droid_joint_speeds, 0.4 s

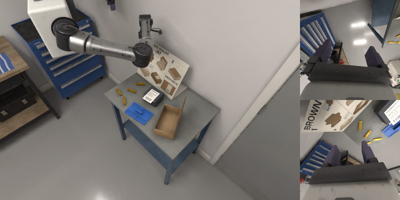R joints 73 30 -81 102 76 -93 84, 506 -99 1191, 0 0 -100, -24 -97 -1, 59. L joints 63 75 -59 124 88 -98 46, 400 378 1274, 0 0 -100, 0 -100 0, 94. Torso joints 585. Base. Camera 116 -1109 1949, 23 56 -79, 92 -39 -1

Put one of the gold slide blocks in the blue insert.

[-0.26, 0.51, -0.11, 0.39, -0.21, 0.23, 0.36, 0.68, 0.00, 0.00, 0.00, 0.00, 0.00, 0.00, 0.00, 0.00, -0.001, 0.000, 0.000, 0.000]
